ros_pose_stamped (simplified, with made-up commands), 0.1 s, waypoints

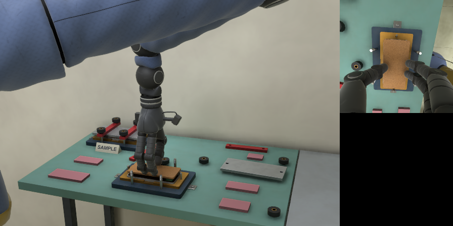R 629 -8 862, 0 -1 -100, -88 -47 1, 43, tips 0 -33 177, 15 32 178, -15 32 178. Base. Camera -56 -875 1376, 62 72 -31, 75 -66 -2
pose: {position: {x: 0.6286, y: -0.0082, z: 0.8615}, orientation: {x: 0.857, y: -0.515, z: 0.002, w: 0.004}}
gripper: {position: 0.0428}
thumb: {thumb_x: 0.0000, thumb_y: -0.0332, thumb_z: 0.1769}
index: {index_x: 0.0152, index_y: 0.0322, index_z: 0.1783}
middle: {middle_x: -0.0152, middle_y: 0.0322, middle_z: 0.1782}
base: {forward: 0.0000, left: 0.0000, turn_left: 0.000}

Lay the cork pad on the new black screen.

pose: {position: {x: 0.6280, y: -0.0080, z: 0.8596}, orientation: {x: 0.857, y: -0.515, z: -0.003, w: 0.001}}
gripper: {position: 0.0283}
thumb: {thumb_x: 0.0000, thumb_y: -0.0281, thumb_z: 0.1759}
index: {index_x: 0.0152, index_y: 0.0281, index_z: 0.1773}
middle: {middle_x: -0.0152, middle_y: 0.0279, middle_z: 0.1771}
base: {forward: 0.0000, left: -0.0001, turn_left: 0.000}
